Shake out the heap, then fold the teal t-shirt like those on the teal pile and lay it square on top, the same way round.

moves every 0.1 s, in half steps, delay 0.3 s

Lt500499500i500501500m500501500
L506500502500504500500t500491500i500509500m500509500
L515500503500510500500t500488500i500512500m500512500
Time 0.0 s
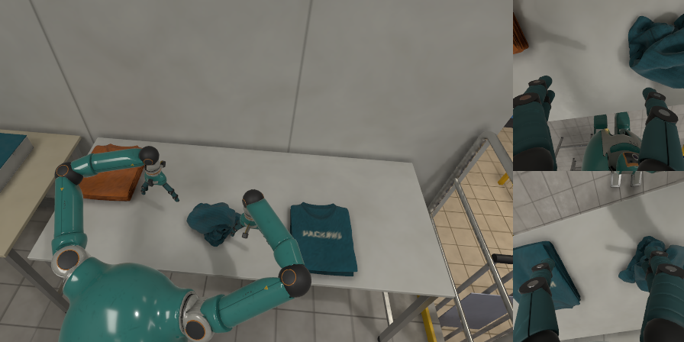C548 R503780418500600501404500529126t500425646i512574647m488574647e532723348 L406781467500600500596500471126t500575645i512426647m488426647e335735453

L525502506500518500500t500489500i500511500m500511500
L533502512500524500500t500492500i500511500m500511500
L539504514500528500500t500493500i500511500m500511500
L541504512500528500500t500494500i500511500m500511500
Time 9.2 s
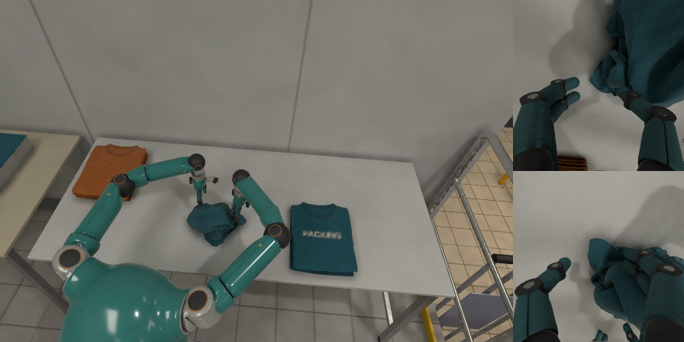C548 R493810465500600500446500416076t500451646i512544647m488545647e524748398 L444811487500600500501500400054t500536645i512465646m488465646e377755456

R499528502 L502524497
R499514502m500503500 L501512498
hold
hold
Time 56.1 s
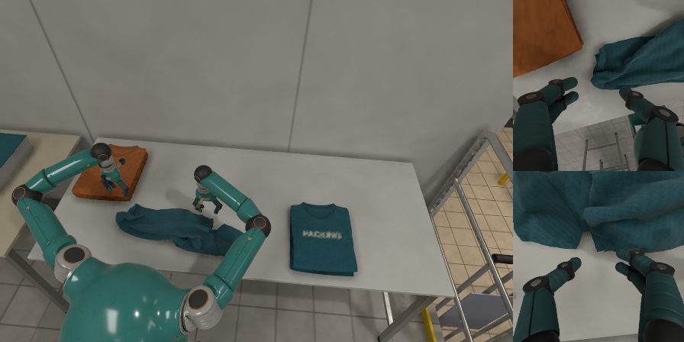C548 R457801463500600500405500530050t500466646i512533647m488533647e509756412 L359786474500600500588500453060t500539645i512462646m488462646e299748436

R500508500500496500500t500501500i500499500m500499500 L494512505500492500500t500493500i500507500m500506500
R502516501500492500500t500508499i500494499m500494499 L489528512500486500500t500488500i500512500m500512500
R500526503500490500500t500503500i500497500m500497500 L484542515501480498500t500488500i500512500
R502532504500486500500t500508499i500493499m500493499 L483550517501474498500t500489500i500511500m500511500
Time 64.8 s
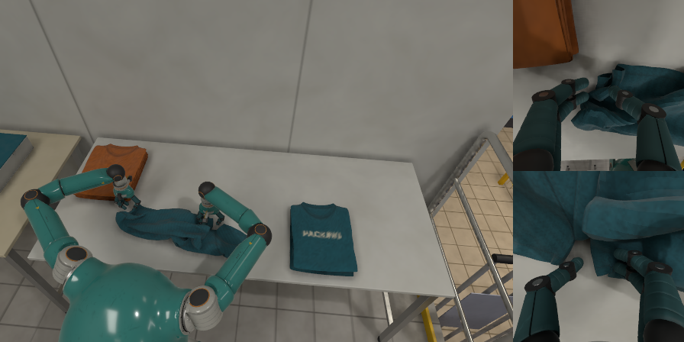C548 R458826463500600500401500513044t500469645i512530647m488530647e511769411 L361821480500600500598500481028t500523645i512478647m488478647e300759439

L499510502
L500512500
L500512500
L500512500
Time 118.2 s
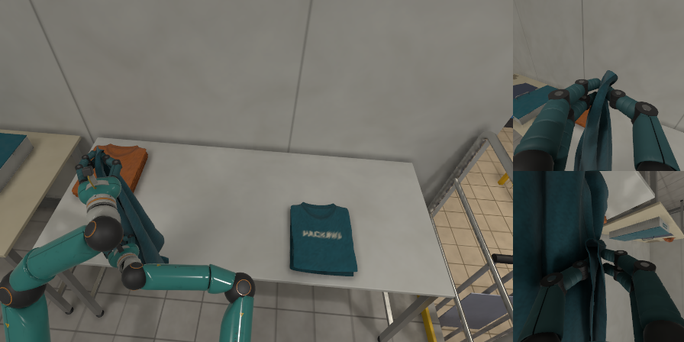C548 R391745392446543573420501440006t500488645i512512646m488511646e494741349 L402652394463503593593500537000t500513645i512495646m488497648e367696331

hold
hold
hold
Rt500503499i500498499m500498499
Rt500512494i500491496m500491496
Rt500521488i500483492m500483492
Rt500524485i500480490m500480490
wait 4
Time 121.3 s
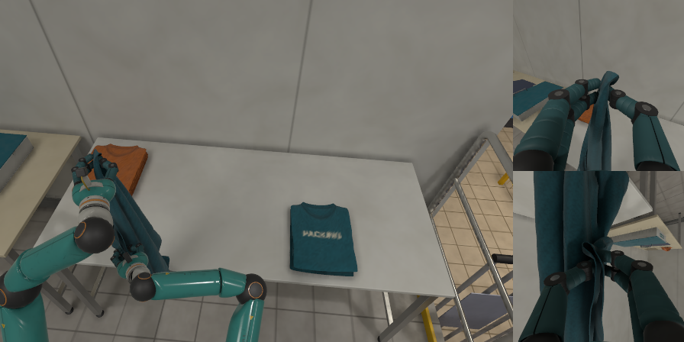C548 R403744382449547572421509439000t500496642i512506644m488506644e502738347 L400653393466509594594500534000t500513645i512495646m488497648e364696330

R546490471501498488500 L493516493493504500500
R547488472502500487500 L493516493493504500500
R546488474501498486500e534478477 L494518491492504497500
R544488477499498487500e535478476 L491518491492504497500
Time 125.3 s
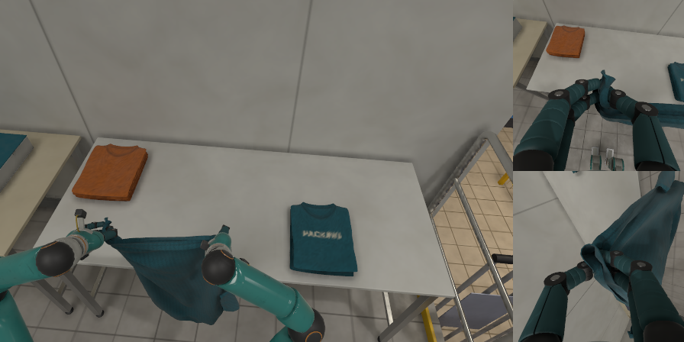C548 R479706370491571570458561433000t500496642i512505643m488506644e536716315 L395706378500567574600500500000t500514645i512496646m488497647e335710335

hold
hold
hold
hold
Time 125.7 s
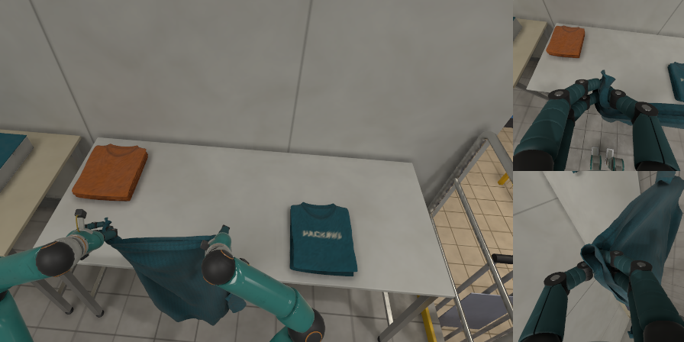C548 R479706370491571570458561433000t500496642i512505643m488506644e536716315 L395706378500567574600500500000t500514645i512496646m488497647e335710335

hold
hold
hold
hold
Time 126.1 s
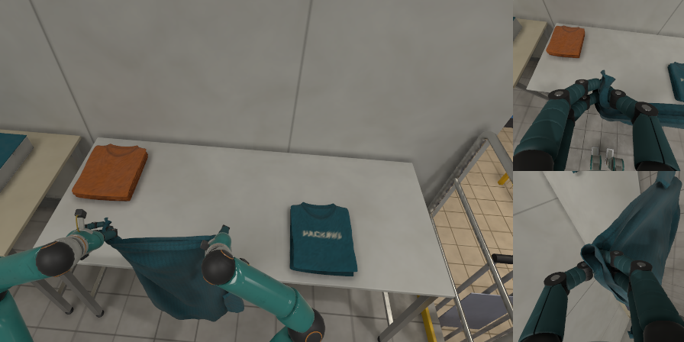C548 R479706370491571570458561433000t500496642i512505643m488506644e536716315 L395706378500567574600500500000t500514645i512496646m488497647e335710335

hold
hold
hold
hold
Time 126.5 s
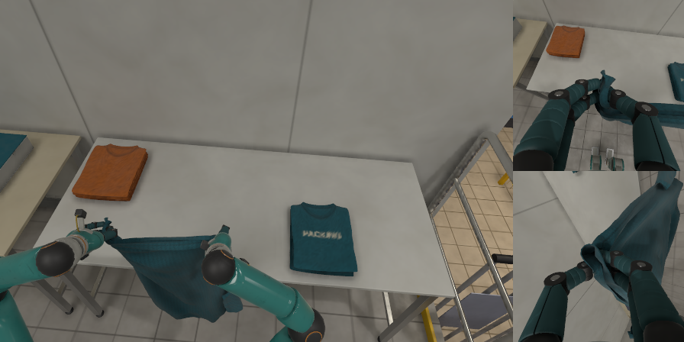C548 R479706370491571570458561433000t500496642i512505643m488506644e536716315 L395706378500567574600500500000t500514645i512496646m488497647e335710335

hold
hold
hold
hold
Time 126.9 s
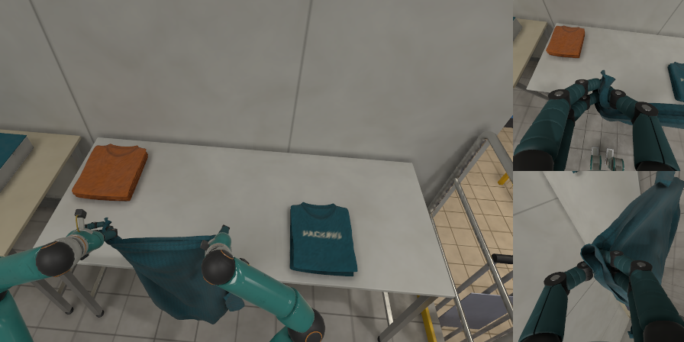C548 R479706370491571570458561433000t500496642i512505643m488506644e536716315 L395706378500567574600500500000t500514645i512496646m488497647e335710335

hold
hold
hold
hold
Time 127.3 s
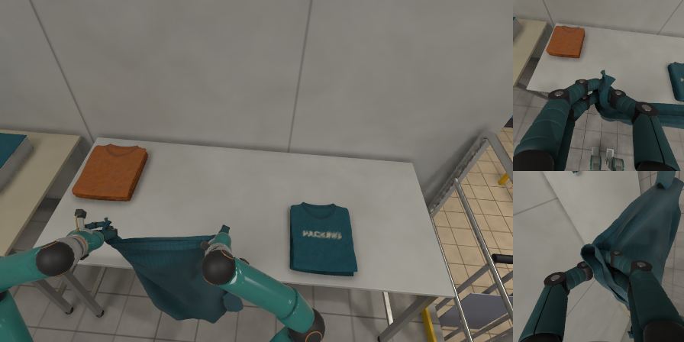C548 R479706370491571570458561433000t500496642i512505643m488506644e536716315 L395706378500567574600500500000t500514645i512496646m488497647e335710335

hold
hold
hold
hold
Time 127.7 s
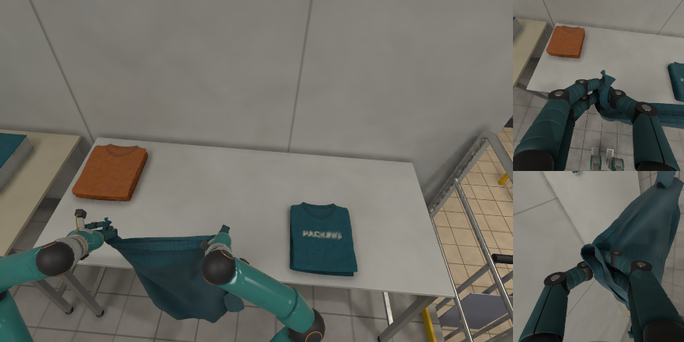C548 R479706370491571570458561433000t500496642i512505643m488506644e536716315 L395706378500567574600500500000t500514645i512496646m488497647e335710335

R500500500498500499500 L500502500499494494500
R500504500 L501504498498488489500
R498506499498500499500 L501506498499482482500
R498508499 L500508500496476478500
R498508499498498499500 L498508499496474475500
R501508498497498498500 L501510498496476475500
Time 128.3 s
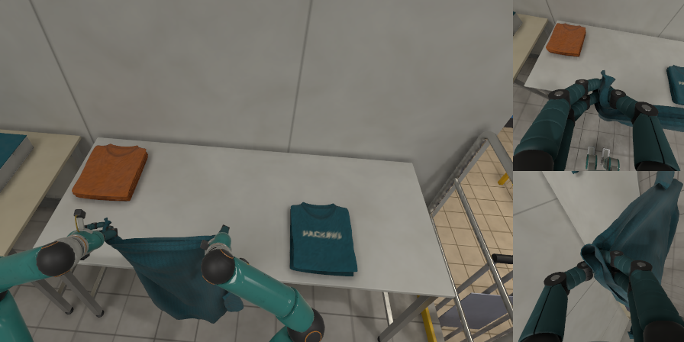C548 R479707370492571570458561433000t500496642i512505643m488506644e536716315 L395707377500568573600494506000t500514645i512496646m488497647e335710335

R501508498 L501510498498476476500
R498508499498500499500 L500508500498474476500
R500508497497500498500 L500508500496474475500
R500508497 L501508498496476475500
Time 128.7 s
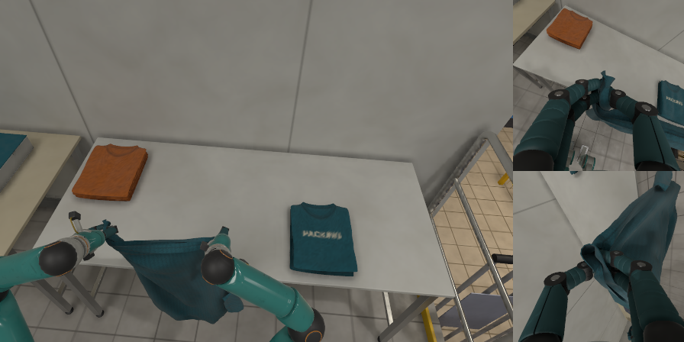C548 R479709370492572568459560431000t500496642i512505643m488506644e536717316 L395709377499570572594476525000t500513645i512496646m488497647e335711336

R500508500498498499500 L500508497496476475500
R500508500498498499500 L500508497496476475500e491494491
R500508497497500498500 L500508500496476475500e487488483
R500510497497500498500 L498508499496474475500e491494489
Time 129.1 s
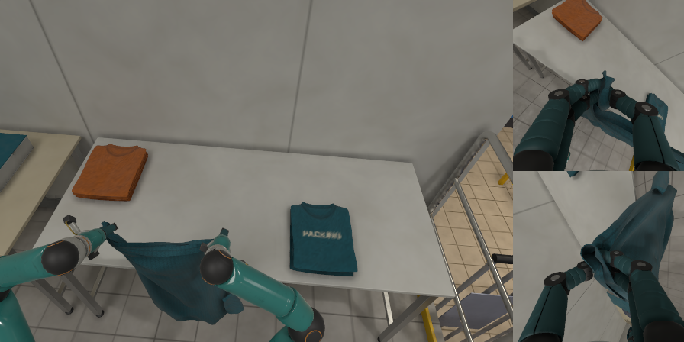C548 R478711370493574567460560430000t500496642i512505643m488506644e536717316 L395711377498572570581460543000t500513645i512496646m488497647e335711336

R500510500 L498510499496474475500e495502496
R500508500498498499500 L500508500498476476500
R501508498497498498500 L500508500498476476500
R501508498 L500508497496474475500
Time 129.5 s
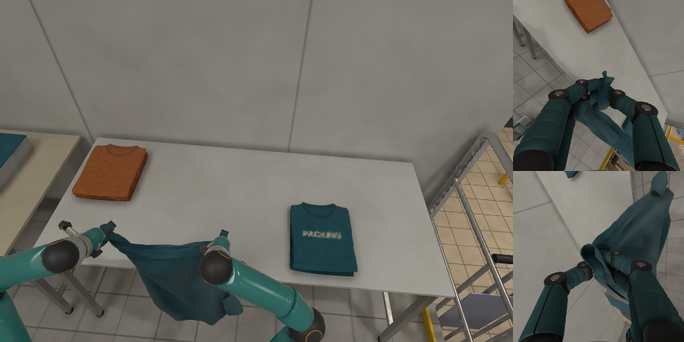C548 R478713369493575566462559429000t500496642i512505643m488506644e537718316 L395713377499574567562448558000t500513645i512496646m488497647e333710334

R498508499498500499500 L500508497496476475500
R498508499498500499500 L500508500496476475500
R500508497498500496500e502496494 L500508500496474475500
R501508498e505494489 L498508499496474478500t500472484
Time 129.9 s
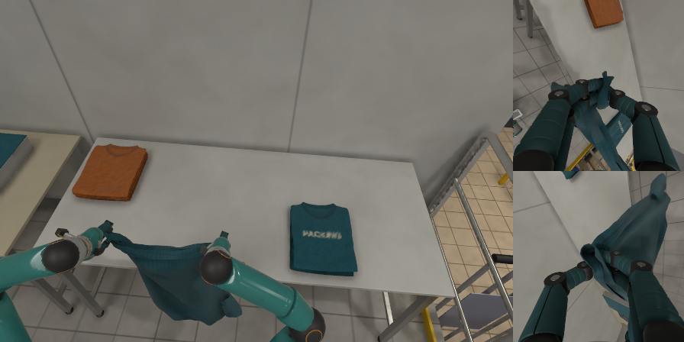C548 R478715369494576565463558428000t500496642i512505643m488506644e537718316 L395715376500575566539440569000t500513645i512496646m488497647e333711334

R501508498498498499500e505494489 L498508499496474478500
R500510500e504496491 L501510498496472478500
R498508499497498498500 L500510500496472478500
R500508497 L498508499496474478500
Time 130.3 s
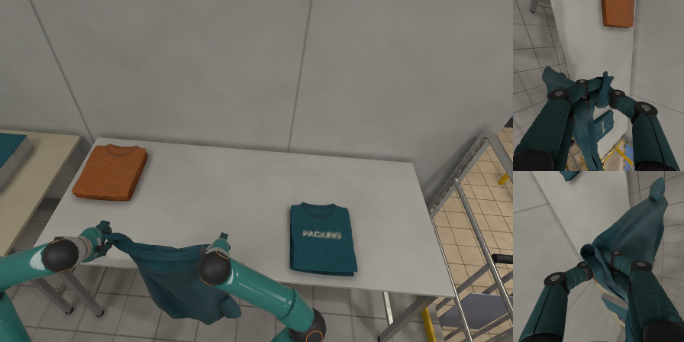C548 R478717369495577564464558427000t500496642i512504643m488506644e538718315 L395717376502577564514436576000t500513645i512496646m488497647e332711334

R500508497 L498508499496474478500
R501508498498500499500 L501508498496472478500
R500508500497500498500 L501508498496472478500
R500510500497498498500 L498508499497472480500
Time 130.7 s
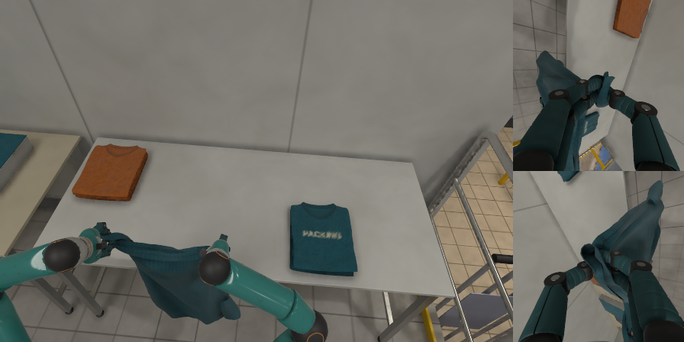C548 R478719369495578562466557426000t500496642i512504643m488506644e538718314 L395719376502578562486439578000t500512645i512497646m488498647e331712334

R498510499 L498508499495472479500
R501508498498500499500 L501508498496474478500
R501508498497500498500 L501508498496474478500
R500508500 L498508499498472479500
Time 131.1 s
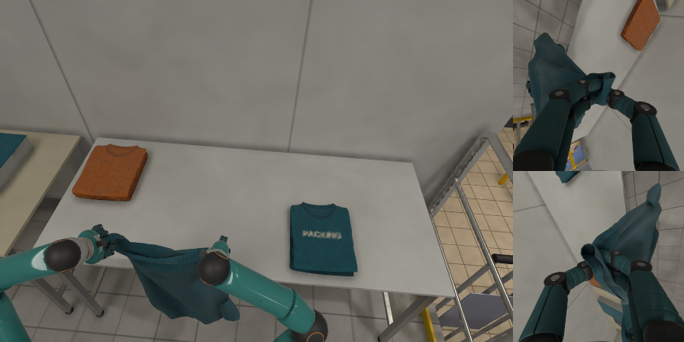C548 R478721369496579561467556424000t500496642i512504643m488506644e538718315 L395721376501580561460445573000t500511644i512497645m488499647e331713335

R498508499498498499500 L498510499496472478500e492498494
R501508498498498499500 L500510500496474478500
R501508498497498498500 L501508498496474478500
R498510499 L498508499496472478500
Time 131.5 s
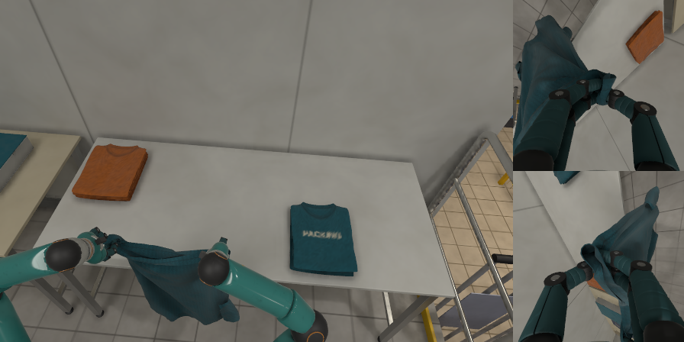C548 R478723368497580560468556423000t500496642i512504643m488506644e538719315 L395723375502581559437455563000t500511644i512497645m488499647e330713334

R498508499498500499500 L498508499496472478500
R501508498498500499500 L500508500497474480500
R501506498 L500506500497478483500i500520489
R500506500498500499500 L501506498498484486500
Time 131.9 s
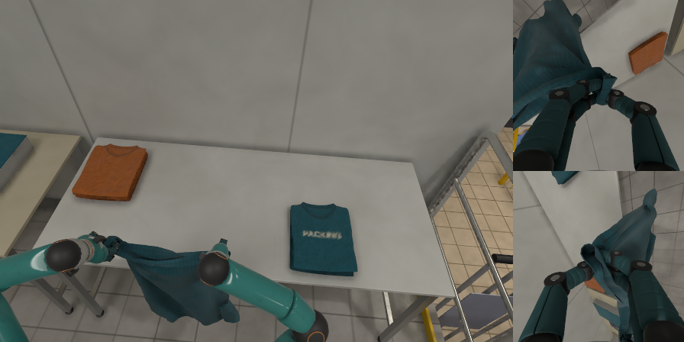C548 R478724368497581558469555422000t500496642i512504643m488506644e539719315 L395724375504581558421467551000t500511644i512498645m488499647e329713334

hold
L498500499500498497500
L498498499500498500500
hold
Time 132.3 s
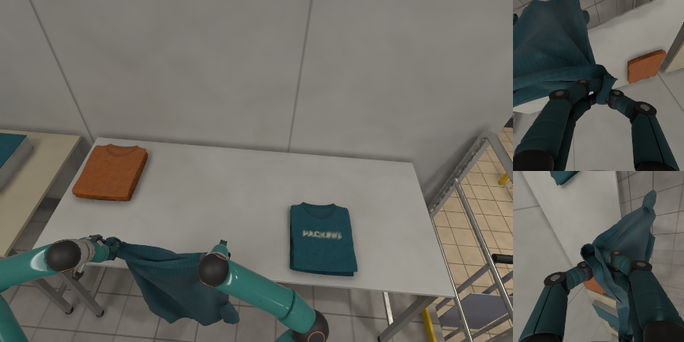C548 R478726368498582557470554422000t500496642i512504643m488506644e539719315 L395726375505582557409480537000t500511644i512498645m488499647e328714334

hold
hold
L500500500
hold
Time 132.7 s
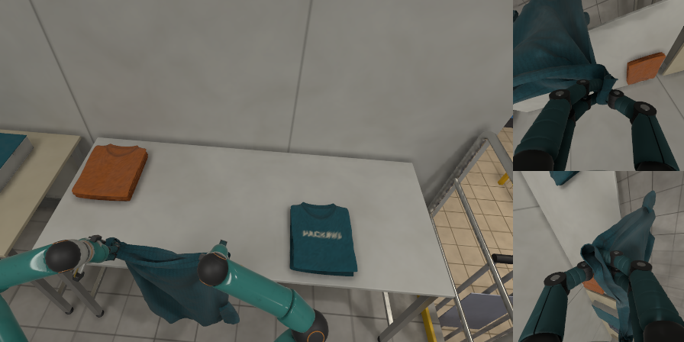C548 R478726368498582557470554422000t500496642i512504643m488506644e539719315 L395726375505582557409480536000t500511644i512498645m488499647e328714334

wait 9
R507500497 L494500501
R514500498 L487500501
R517500497 L484500501
R514498498 L483498503
R514498498 L486500502
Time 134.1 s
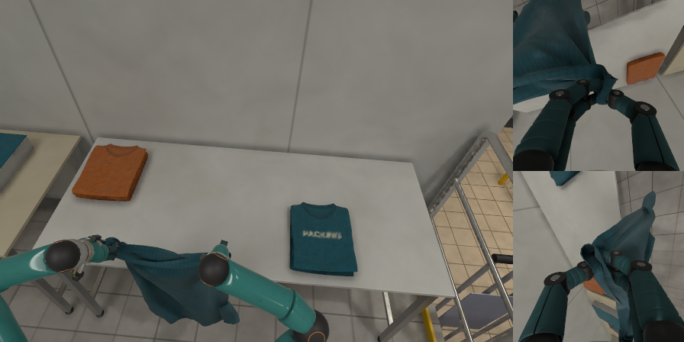C548 R480726368498582557469554422000t500496642i512504643m488506644e540720314 L394726375505582557409480536000t500511644i512498645m488499647e327715333

R514500498 L486500502
R510500497 L492500501
R503500500
hold
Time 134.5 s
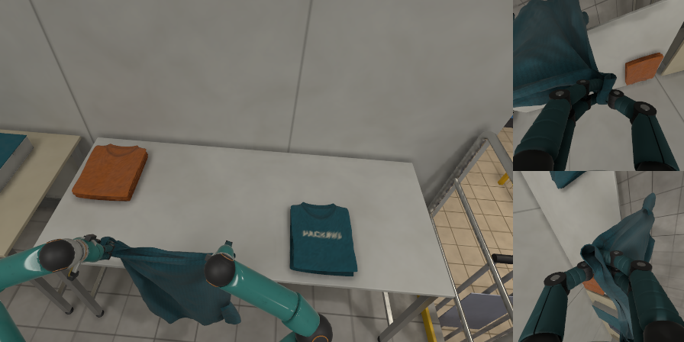C548 R483726367498582557469554422000t500496642i512504643m488506644e542721313 L390726376505582557409480536000t500511644i512498645m488499647e324716332

hold
hold
R498426476 L498426476
R497364456e451436496 L496366455e542440479
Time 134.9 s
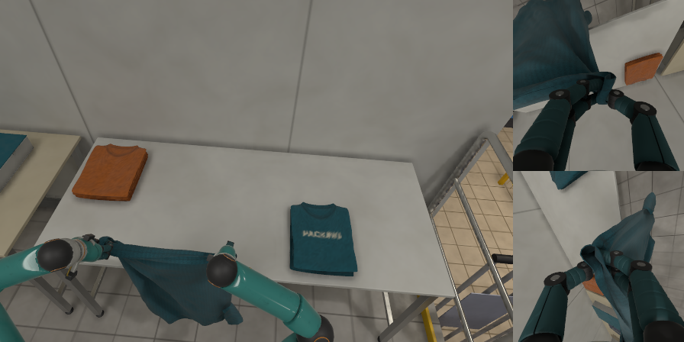C548 R483726367498582557470554422000t500496642i512504643m488506644e542721313 L390726376505582557409480536000t500511644i512498645m488499647e324716332

R495398462 L497398460
R498480489 L500480490
R503572530 L503572530
R506630549 L504628550
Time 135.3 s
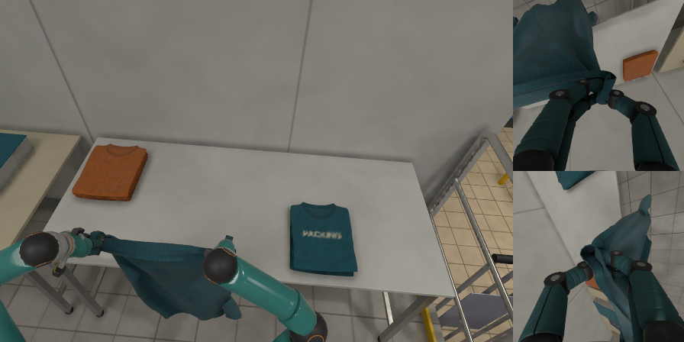C548 R483707360497582557470554421000t500496642i512504643m488506644e535712312 L389708369505582557409481537000t500511644i512498645m488499647e330707329

R504596532 L501594533
R500518503 L500518503
R496426472e478464494 L498428472
R495370456e453436493 L497372456e541442481
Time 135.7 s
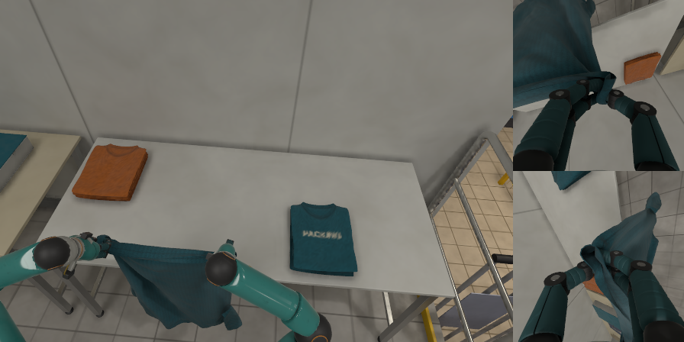C548 R484726368498582557470554422000t500496642i512504643m488506644e542721313 L390726376505582557409480536000t500511644i512498645m488499647e324716332

R497404466 L497404466
R499478492 L499478492
R504574528 L502572528
R506628546 L503628547
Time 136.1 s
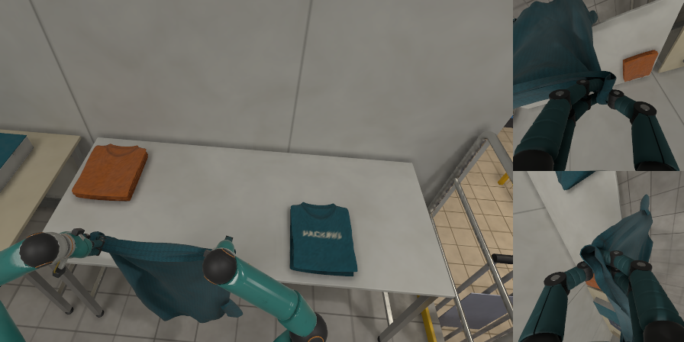C548 R483707360497582557470554421000t500496642i512504643m488506644e535712312 L390707369505582557409481537000t500511644i512498645m488499647e330707329

R504596532 L504596532
R501532508 L501532508
hold
hold
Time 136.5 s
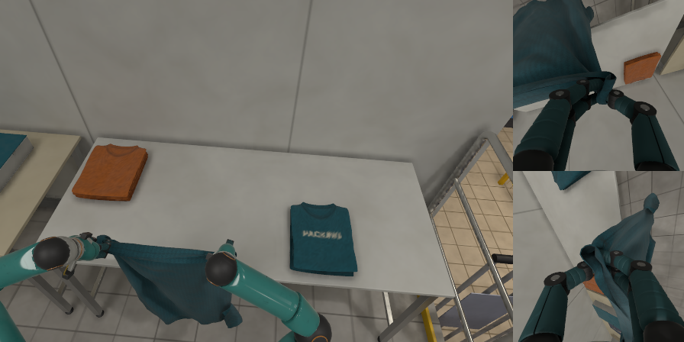C548 R484726368498582557470554422000t500496642i512504643m488506644e542721313 L390726376505582557409480536000t500511644i512498645m488499647e325716332

hold
hold
hold
hold
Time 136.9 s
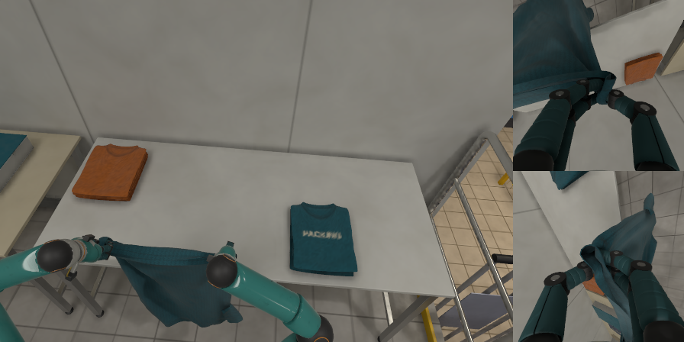C548 R483726367498582558470554422000t500496642i512504643m488506644e542721313 L390726375505582557409480536000t500511644i512498645m488499647e324716332

hold
hold
hold
hold
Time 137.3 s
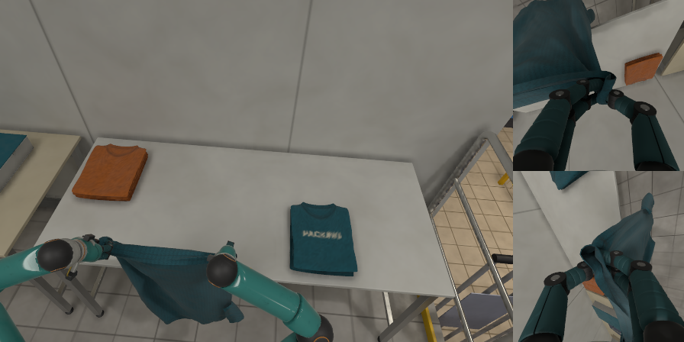C548 R483726367498582557470554422000t500496642i512504643m488506644e542721313 L390726376505582557409480536000t500511644i512498645m488499647e324716332

hold
hold
hold
hold
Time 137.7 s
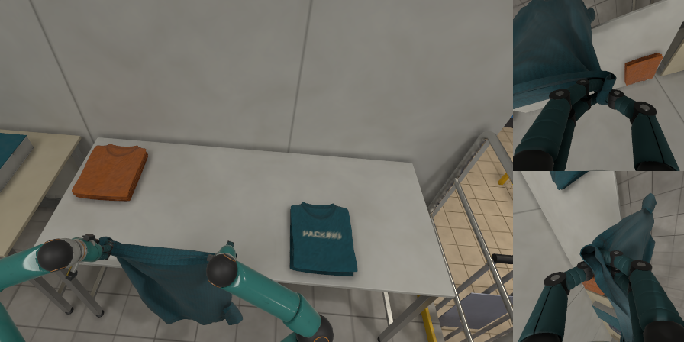C548 R483726367498582557470554422000t500496642i512504643m488506644e542721313 L390726376505582557409480536000t500511644i512498645m488499647e324716332

hold
hold
hold
hold
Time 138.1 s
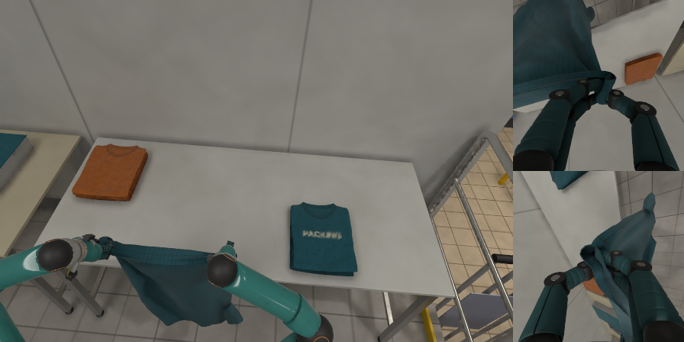C548 R483726367498582557470554422000t500496642i512504643m488506644e542721313 L390726376505582557409480536000t500511644i512498645m488499647e324716332

hold
hold
hold
hold
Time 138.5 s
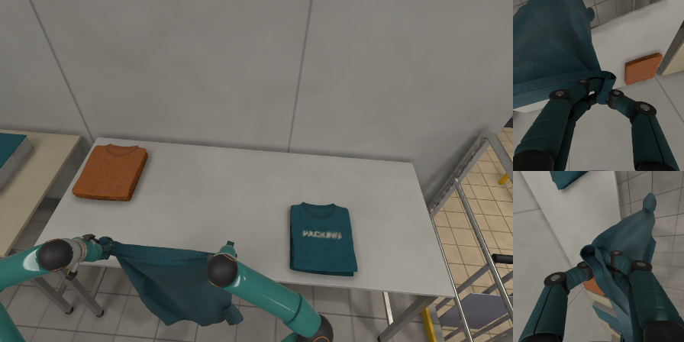C548 R483726367498582557470554422000t500496642i512504643m488506644e542721313 L390726376505582557409480536000t500511644i512498645m488499647e324716332

hold
hold
hold
hold
hold
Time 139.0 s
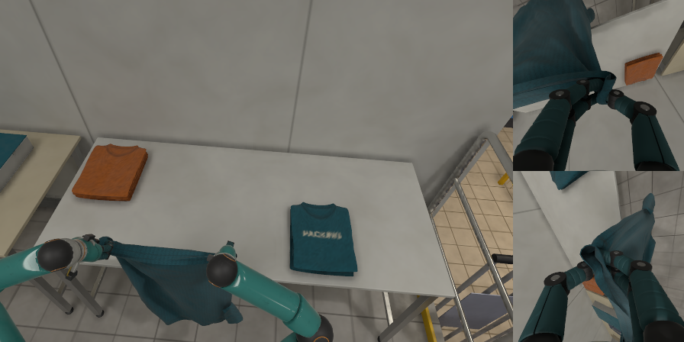C548 R483726367498582557470554422000t500496642i512504643m488506644e542721313 L390726376505582557409480536000t500511644i512498645m488499647e324716332

hold
R500504500 L500502500
R500520500497498500500e507504493 L499520502
R500540503 L498540503
R503560507497500500500 L498560506497500500500e480520498
R506574509497500500500 L500572510e478522499
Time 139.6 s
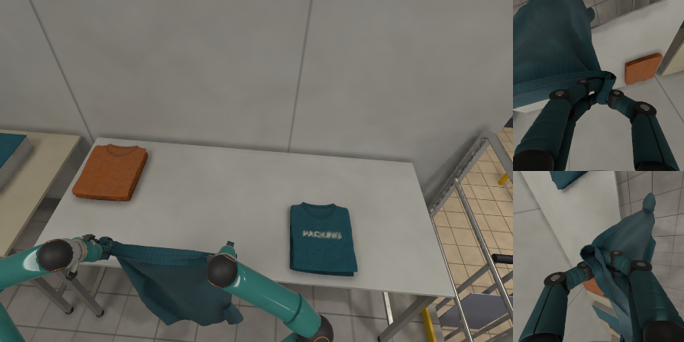C548 R483727367497582557470554421000t500496642i512504643m488506644e542722313 L390727376505582557409480536000t500511644i512498645m488499647e324716332

R508578513497500500500 L502578514497500500500e480526503
R507576517497500500500 L501576516496500499500
R508576520496500499500 L500574520
R506572522496498499500 L500572524497500500500
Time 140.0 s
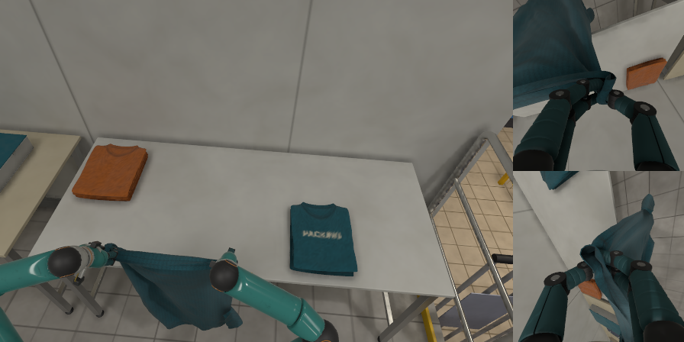C548 R484741369497583556470552420000t500496642i512504643m488506644e546726311 L390741377504583556409480536000t500511644i512498645m488499647e321720332

R508568523 L500570524497500500500
R510566524497500500500 L501566526496502499500
R511564525496500502500 L502562528
R509562529497500500500e505518504 L500560530497500500500
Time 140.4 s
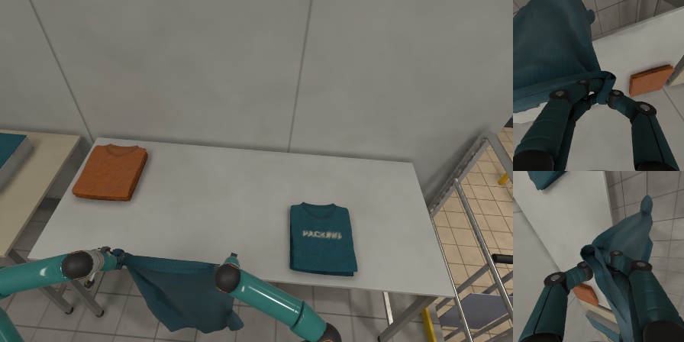C548 R486759374497585553470550419000t500496642i512504643m488506644e550734311 L390759383504584553409481537000t500511644i512498645m488499647e318728335

R509560531497500500500e504518505 L502558531
R508558533497500500500e499520512 L503558534498500499500e505520514
R506556539498500499500e495522516 L503556540498500499500e508518516
R505552544498500499500 L503554547497500500500
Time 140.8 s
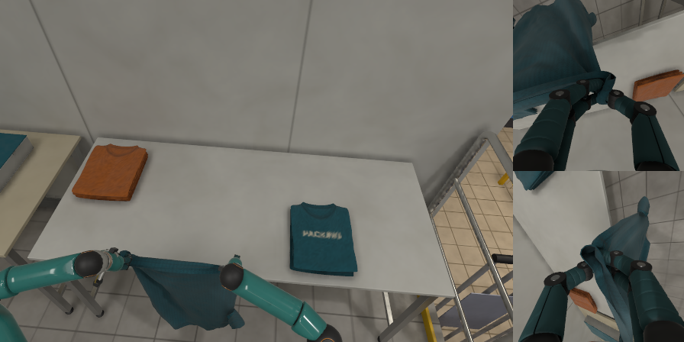C548 R488771380497586551470548418000t500496642i512504643m488506644e551738312 L390771388504586551409482538000t500511644i512498645m488499647e318732337

R506552549497500500500 L504554552
R506550556497500500500 L506550556498500499500
R505548561 L505548558498500499500
R503546564498500499500 L504546562
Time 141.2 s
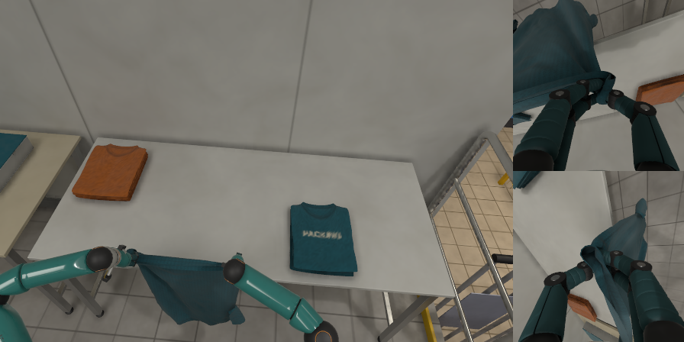C548 R489785391497587549470546416000t500496642i512504643m488506644e550744317 L391785399504587549409483538000t500510644i512498645m488499647e320739343

R503544567 L506544566499500502500
R503542567 L507542569497500500500e534518527
R503532557500500500500 L506534559
R503522544 L505522544
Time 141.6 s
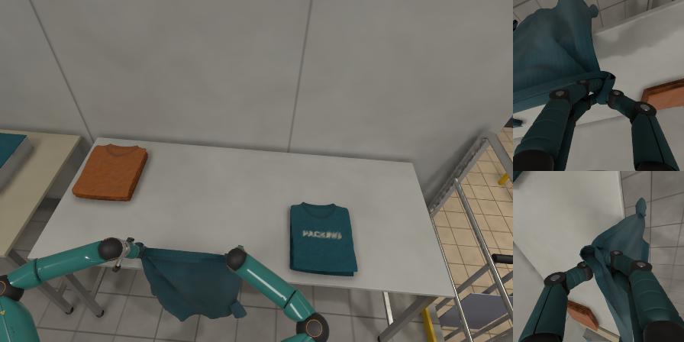C548 R490796405497588547470544415000t500496642i512504643m488506644e545750325 L393796413504588548409484538000t500510644i512498645m488499647e326745349

R501510523500500500500 L502510521
R500502507 L500502507
hold
hold
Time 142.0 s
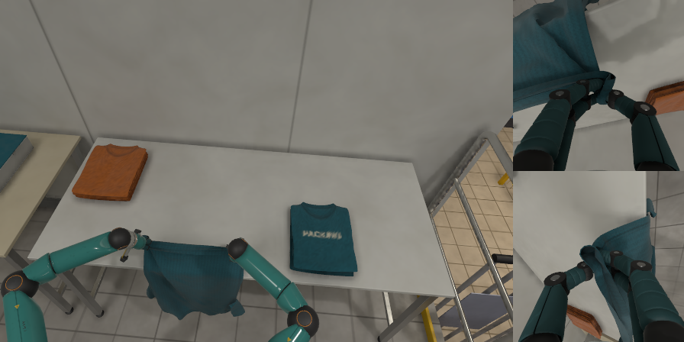C548 R491801414497589546470543415000t500496642i512504643m488506644e540753330 L394801423504588547409484539000t500510644i512498645m488499647e331747352

hold
hold
hold
hold
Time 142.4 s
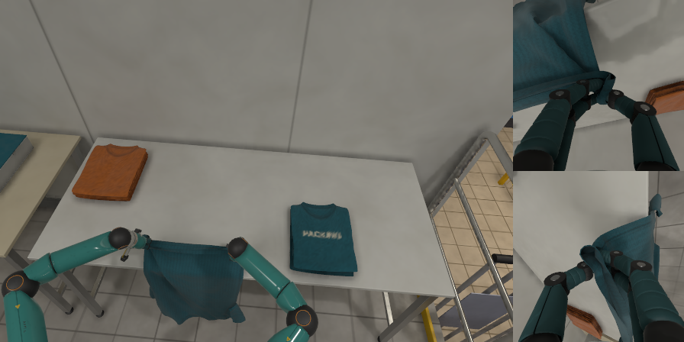C548 R491801414497589546470544415000t500496642i512504643m488506644e540753330 L394801423505588547409484539000t500510644i512498645m488499647e331747352

hold
hold
hold
hold
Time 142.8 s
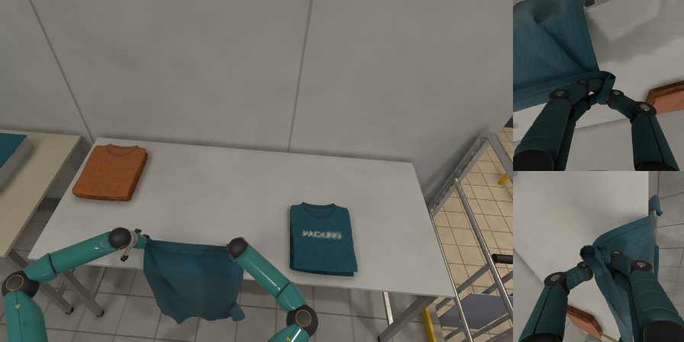C548 R491801414497588547470544415000t500496642i512504643m488506644e540753330 L394801423505588547409484539000t500510644i512498645m488499647e331747352

hold
hold
hold
hold
